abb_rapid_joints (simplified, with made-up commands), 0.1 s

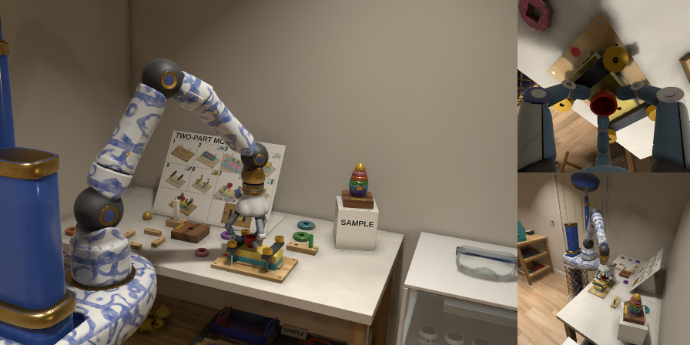R joints 27 24 -12 113 8 44 26, 396 -245 67, 1 1 -100, 34 -94 -1, 40, tips 0 -29 132, 24 13 132, -24 12 132. Torso joints 533. Base. Camera -926 -797 708, 89 36 -29, 39 -92 4
MoveAbsJ [27.0,23.7,-11.6,113.2,8.0,43.8,26.5], v10, fine, tool0;
g_MoveTo 39.7;
Set_thumb [0.0,-29.3,132.3];
Set_index [24.2,13.4,131.9];
Set_middle [-23.6,12.5,132.1];
Set_torso [533.3];
Set_base [0.0,0.0,0.0];

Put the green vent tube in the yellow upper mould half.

MoveAbsJ [26.8,22.7,-11.8,112.8,7.7,45.1,26.8], v40, fine, tool0;
g_MoveTo 45.3;
Set_thumb [0.0,-31.2,132.3];
Set_index [26.0,15.4,131.9];
Set_middle [-27.1,14.5,132.1];
Set_base [0.0,0.1,0.0];
